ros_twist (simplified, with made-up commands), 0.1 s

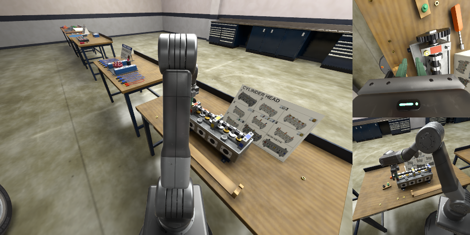R 605 -97 220, 0 0 -100, 45 -89 0, 23. Base. Camera -84 -2 703, 75 -1 -66, -2 -100 0

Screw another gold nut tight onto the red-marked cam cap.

twist: {linear: {x: -0.082, y: 0.094, z: -0.070}, angular: {x: -0.01, y: 0.00, z: 1.47}}
gripper: {position: 0.033}
cmd_vel: {linear: {x: 0.000, y: 0.000}, angular: {z: 0.00}}
